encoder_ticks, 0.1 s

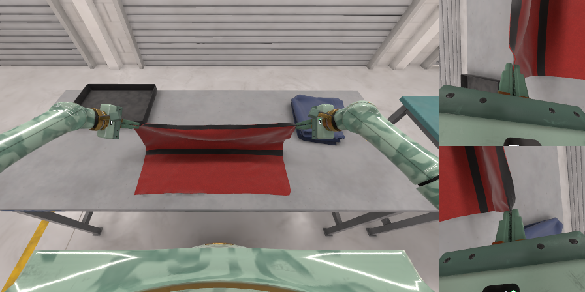R joints 33 50 -37 89 81 -60 -62, 553 -313 999, 54 35 -77, 81 1 58, 3. L joints 47 58 -59 83 100 -46 -86, 555 326 1000, 52 -43 -74, -76 16 -62, 2. Torso joints 465. Base. Head 0 54. Camera 103 0 1493, 58 0 -81, 0 -100 0
2423,2618,1629,3063,2971,1369,1341,3,2582,2706,1375,2997,3184,1527,1072,2,465,0,0,2048,2047,2666

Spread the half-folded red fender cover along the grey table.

2372,2663,1637,3133,2961,1391,1372,0,2548,2753,1375,3065,3171,1547,1070,0,465,0,0,2048,2049,2666
